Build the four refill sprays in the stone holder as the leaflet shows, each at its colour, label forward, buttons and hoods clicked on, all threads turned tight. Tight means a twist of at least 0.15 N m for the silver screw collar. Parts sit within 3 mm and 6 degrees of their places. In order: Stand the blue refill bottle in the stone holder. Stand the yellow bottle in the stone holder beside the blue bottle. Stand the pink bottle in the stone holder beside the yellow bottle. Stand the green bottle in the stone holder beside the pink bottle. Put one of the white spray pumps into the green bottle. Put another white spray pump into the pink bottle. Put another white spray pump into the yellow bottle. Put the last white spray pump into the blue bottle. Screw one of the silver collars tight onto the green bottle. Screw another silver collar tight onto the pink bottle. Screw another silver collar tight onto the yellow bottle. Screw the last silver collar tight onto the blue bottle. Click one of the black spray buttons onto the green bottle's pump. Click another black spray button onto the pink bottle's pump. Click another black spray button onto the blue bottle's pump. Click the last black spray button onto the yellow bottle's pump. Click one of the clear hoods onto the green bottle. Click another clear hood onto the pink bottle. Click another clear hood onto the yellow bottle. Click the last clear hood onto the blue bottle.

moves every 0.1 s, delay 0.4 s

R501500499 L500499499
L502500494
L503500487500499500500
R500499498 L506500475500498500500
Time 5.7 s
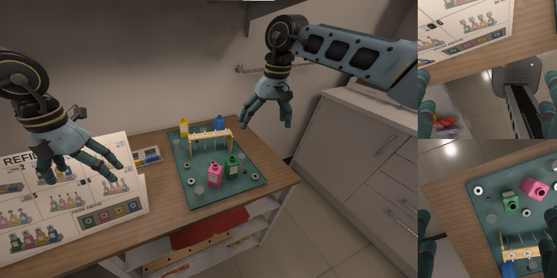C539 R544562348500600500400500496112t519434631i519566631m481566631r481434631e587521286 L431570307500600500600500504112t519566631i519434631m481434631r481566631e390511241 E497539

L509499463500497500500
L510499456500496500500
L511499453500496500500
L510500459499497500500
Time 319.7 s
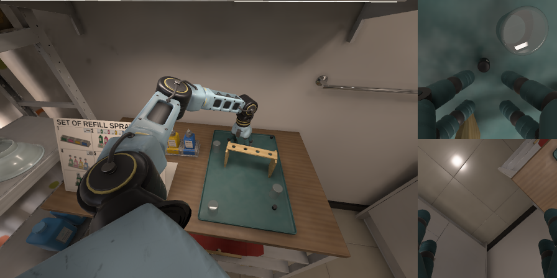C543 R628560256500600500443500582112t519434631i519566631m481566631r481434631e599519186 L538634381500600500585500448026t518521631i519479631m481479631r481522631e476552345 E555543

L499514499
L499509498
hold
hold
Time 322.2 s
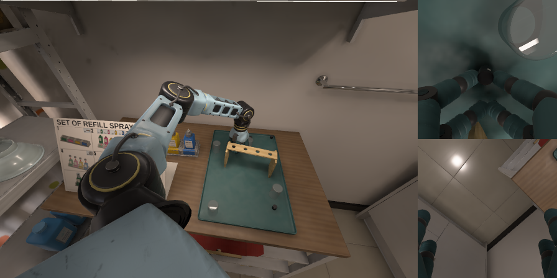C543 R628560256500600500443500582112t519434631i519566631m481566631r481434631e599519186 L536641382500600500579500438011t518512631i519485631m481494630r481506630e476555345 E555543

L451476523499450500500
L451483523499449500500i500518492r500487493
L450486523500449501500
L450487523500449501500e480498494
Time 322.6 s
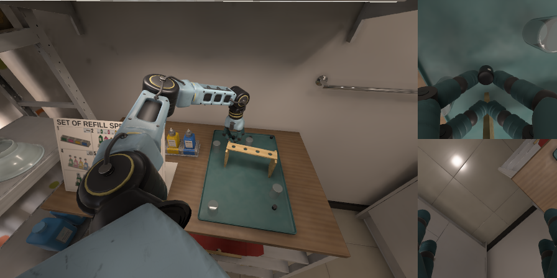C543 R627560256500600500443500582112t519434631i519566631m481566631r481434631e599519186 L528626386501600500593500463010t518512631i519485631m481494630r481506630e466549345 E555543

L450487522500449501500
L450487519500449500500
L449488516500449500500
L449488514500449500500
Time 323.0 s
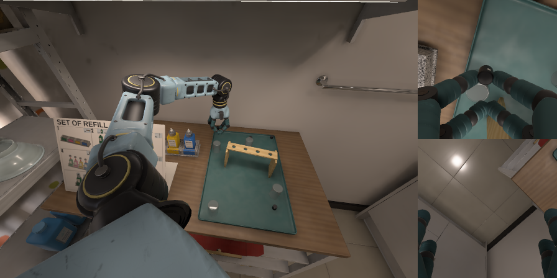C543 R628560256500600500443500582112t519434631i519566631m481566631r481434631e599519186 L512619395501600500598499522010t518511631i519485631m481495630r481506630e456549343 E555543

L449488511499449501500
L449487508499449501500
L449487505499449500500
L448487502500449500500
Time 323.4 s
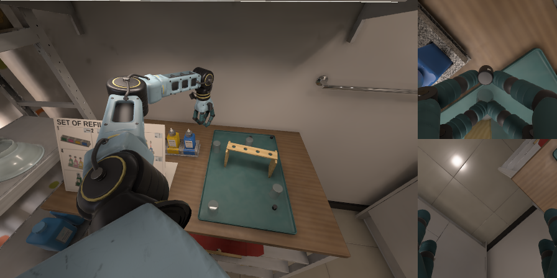C543 R628560256500600500443500582112t519434631i519566631m481566631r481434631e599519186 L495615402502600500567499574010t518511631i519485631m481495630r481506630e448549341 E555543

L448488499500450501500
L447488496500450501500
L447488493499449501500e480510486
L447488491499449500500e481513485
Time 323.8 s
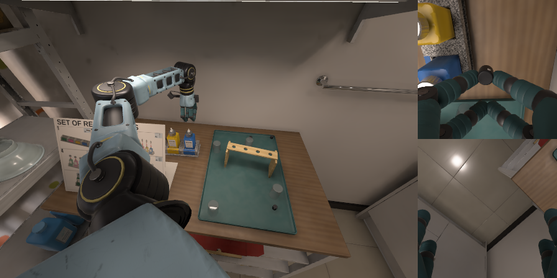C543 R628560256500600500443500582112t519434631i519566631m481566631r481434631e600519186 L477611406501600500512500599010t518511631i519485631m481495630r481506630e441551338 E555543

L447488489500449500500
L447488487500450500500
L446488486499450501500
L446489486499450501500
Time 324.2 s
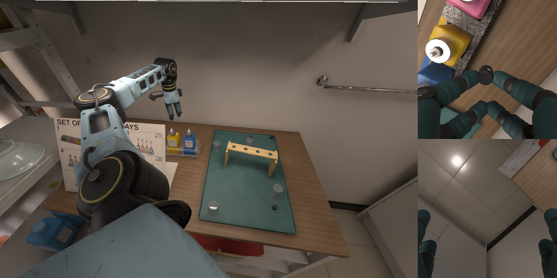C543 R628560256500600500443500582112t519434631i519566631m481566631r481434631e600519186 L457606406501600501446500584010t518511631i519485631m481495630r481506630e431555332 E555543

L448490487499450501500e490507489
L453494488500455501500e492508492
L459498490500461500500
L469504492500470500500
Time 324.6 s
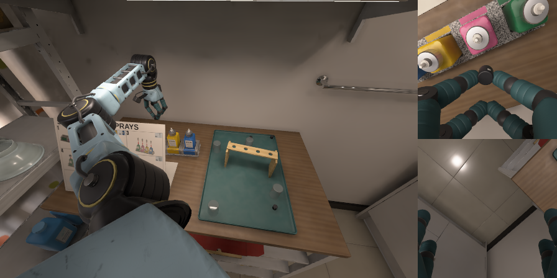C543 R628560256500600500443500582112t519434631i519566631m481566631r481434631e600519186 L440602402501600501411501545010t518511631i519485631m481495630r481506630e425558327 E555543

L478507494500479501500
L488506496500488501500
hold
hold
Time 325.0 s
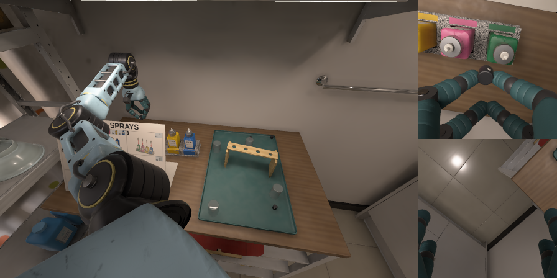C543 R628560256500600500443500582112t519434631i519566631m481566631r481434631e600519187 L424600399501600501400501491010t518511631i519485631m481495630r481506630e422561323 E555543

hold
L499505498499499499500
L498510497499498498500
L498513498499498498500
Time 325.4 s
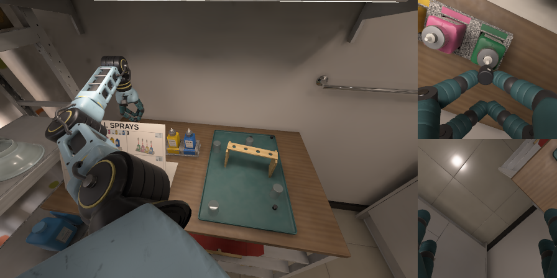C543 R628560256500600500443500582112t519434631i519566631m481566631r481434631e600519187 L418603398500600501404501472010t518511631i519485631m481495630r481506630e421562322 E555543

L498512498
L499508498
hold
hold
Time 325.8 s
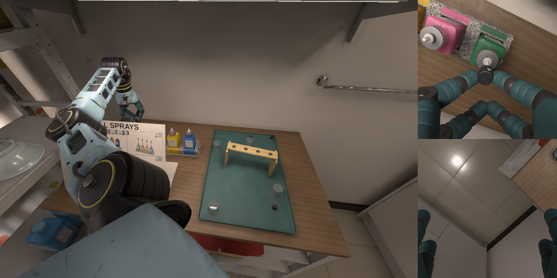C543 R628560256500600500443500582112t519434631i519566631m481566631r481434631e600519187 L418604398501600500404501471010t518511631i519485631m481495630r481506630e421562322 E555543

hold
L500502499500499499500t500489495i500521490m500516491r500484491
L500504499t500487494i500524488m500518490r500482490
L500505499t500486494m500519489r500481489
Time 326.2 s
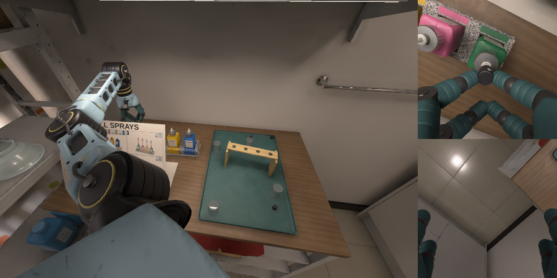C543 R628560256500600500443500582112t519434631i519566631m481566631r481434631e600519186 L417608397502600500405502470010t518511631i519485631m481495630r481506630e421562321 E555543

L500505498
L500506498
L500506498
L500506498
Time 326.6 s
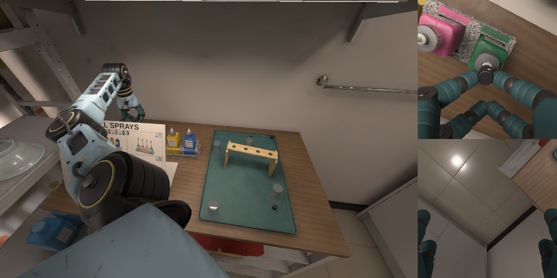C543 R628560256500600500443500582112t519434631i519566631m481566631r481434631e600519187 L417609397503600499405503469009t518511631i519485631m481495630r481506630e421562321 E555543

L500506498
hold
hold
hold
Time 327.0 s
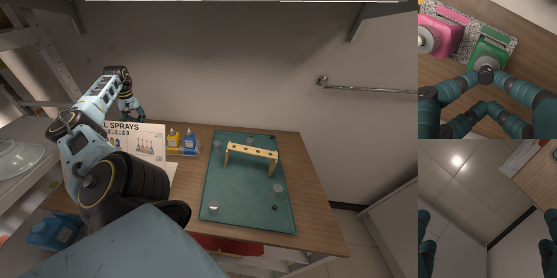C543 R628560256500600500443500582112t519434631i519566631m481566631r481434631e600519187 L418611397503600500405503469009t518511631i519486631m481495630r481505630e421563321 E555543

L499500500
hold
hold
hold
hold
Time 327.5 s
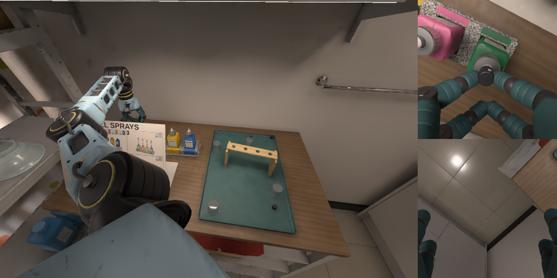C543 R628560257500600500443500582112t519434631i519566631m481566631r481434631e600519187 L418611398503600499405503469009t518511631i519486631m481495630r481505630e421563322 E555543

L500499499500500500500
Lm500518489r500482489
Lm500517489r500483489
hold
Lr500484490
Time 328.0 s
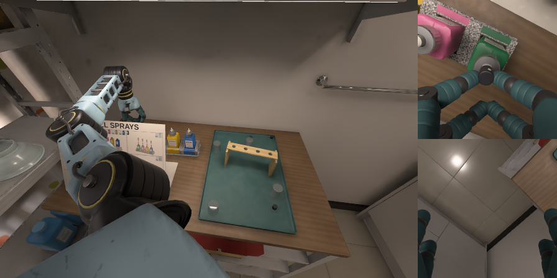C543 R628560257500600500443500582112t519434631i519566631m481566631r481434631e600519187 L418611398503600499405503469009t518511631i519486631m481495630r481505630e421562322 E555543

Lm500516490
Lm500515490r500485490
hold
Lt500487494i500521490m500512491r500487491
Lt500494498i500510496m500503497r500497497
Lt500501500i500499500m500495501r500506501
Lt500503500i500497500m500492501r500508501
Lt500504500i500496500m500491501r500509501
Lt500509500i500492500m500486502r500513502
Lr500511502
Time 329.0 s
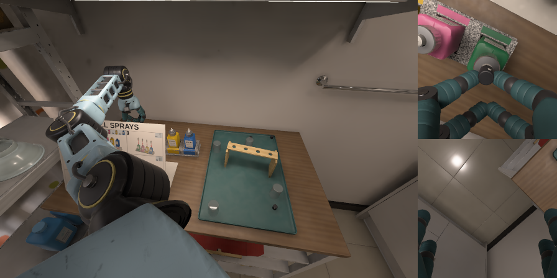C543 R628560256500600500443500582112t519434631i519566631m481566631r481434631e600519187 L418611397503600499405503469010t518511631i519486631m481494628r481506628e421562322 E555543

Lt500505500i500498500m500492502
L500498498
L499492498
L499484498
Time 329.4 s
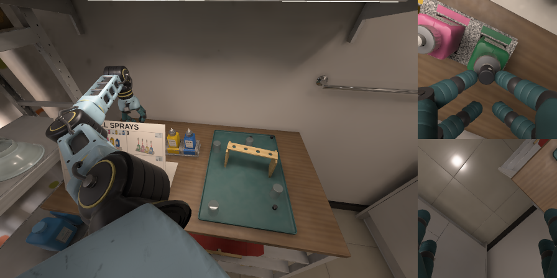C543 R628560256500600500443500582112t519434631i519566631m481566631r481434631e600519187 L418611397503600499405503469022t518518631i519480631m481483629r481517629e421562321 E555543

L505470497501503500500r500500501
L514458494501508500500
L529457489501517500500m500501500r500499500
L545466484501527501500r500499500e494491495
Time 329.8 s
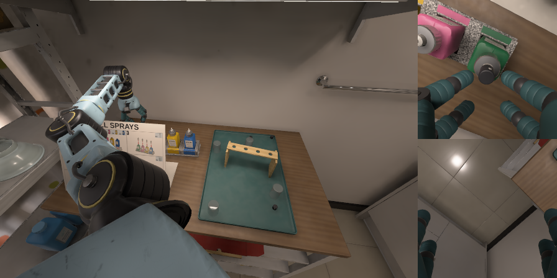C543 R628560256500600500443500582112t519434631i519566631m481566631r481434631e600519186 L418610397503600499405503469026t518521631i519479631m481478631r481522631e421562321 E555543

L557481481501534501500r500498500e492486493
L563494478500538500500r500499500
L565503477499539499500
L566507476499540499500
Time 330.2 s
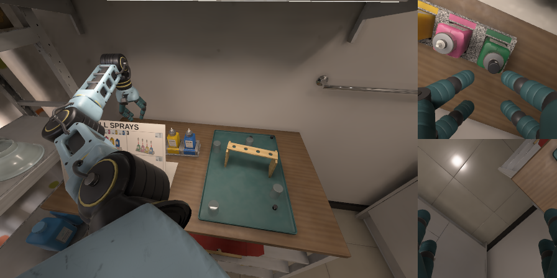C543 R628560256500600500443500582112t519434631i519566631m481566631r481434631e600519186 L422599396503600500403503478026t518521631i519479631m481478631r481523631e420560321 E555543

L567509477500540499500
L567509477500540499500
L567509476500539499500
L566509476500539499500e514497516
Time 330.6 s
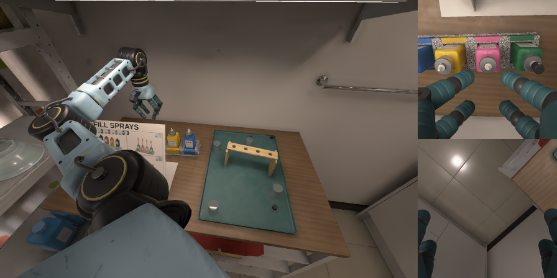C543 R628560256500600500443500582112t519434631i519566631m481566631r481434631e600519187 L445595389501600500403501525026t518521631i519479631m481479631r481521631e418557319 E555543

L565509475500540499500e517499518
L565508473500540499500
L564508470500540499500
L563509467500541499500
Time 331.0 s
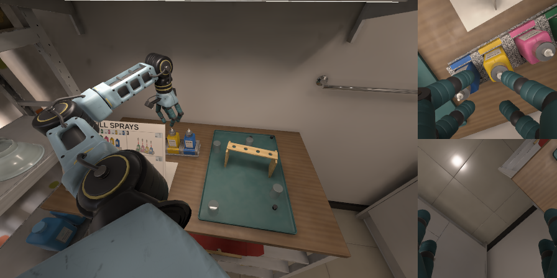C543 R628560256500600500443500582112t519434631i519566631m481566631r481434631e600519187 L465598382501600500421500562026t518521631i519479631m481479631r481521631e419556321 E555543

L560509464500541499500
L559510461500541499500
L557509459500541499500
L555509456500540499500
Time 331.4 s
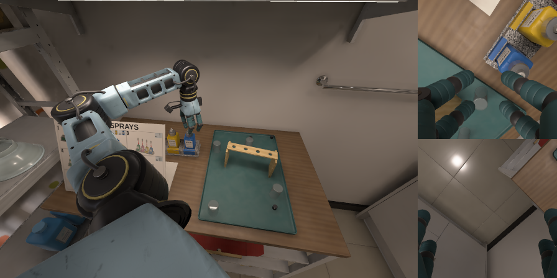C543 R628560256500600500443500582112t519434631i519566631m481566631r481434631e600519187 L487601374501600500458500591026t518521631i519479631m481479631r481521631e426554328 E555543

L553509453500540499500
L551509450500540499500
L549509449500540500500e545494517
L549509448500540500500e549492515
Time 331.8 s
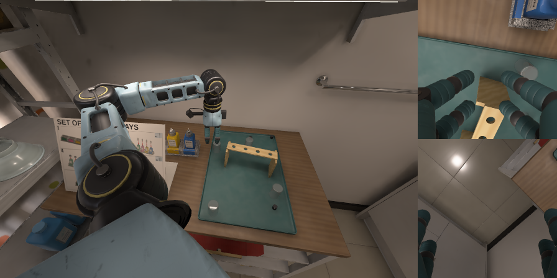C543 R628560256500600500443500582112t519434631i519566631m481566631r481434631e599519187 L508604362500600500505500600026t518521631i519479631m481479631r481521631e435552335 E555543

L548508448499539500500
L548509448499539499500
L548509449499539499500
L548510449500540499500
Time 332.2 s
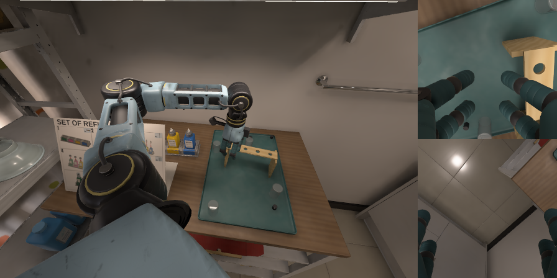C543 R628560256500600500443500582112t519434631i519566631m481566631r481434631e599519186 L525608346500600501551499586026t518521631i519479631m481479631r481521631e449550341 E555543

L546514451500538499500
L543520453500536499500
L536526460499530499500e551507490
L528529469499523499500
